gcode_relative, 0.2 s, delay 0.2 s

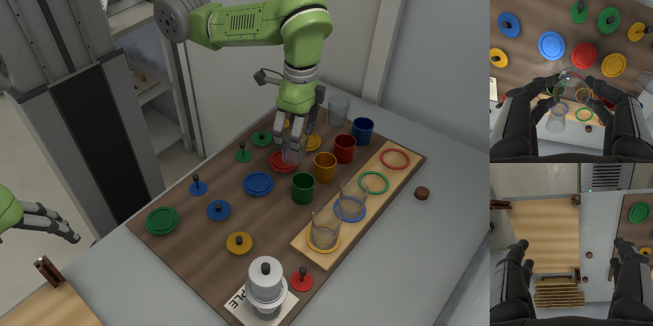R 344 -304 214, 0 0 -100, 0 100 0, 126, tips 18 -74 147, 18 74 147, -18 74 147, -18 -74 147. L 429 218 146, -1 -1 -100, -28 96 0, 38, tips 19 28 146, 18 -27 145, -18 -27 146, -18 27 146. Base. Camera 786 -260 702, -50 46 -73, 72 70 -5

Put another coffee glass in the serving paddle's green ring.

T1 G91 G1 X0.2 Y0.3 Z0.0
T2 G91 G1 X38.4 Y24.9 Z-1.1 A0.0 B0.0 C0.0 S23.3
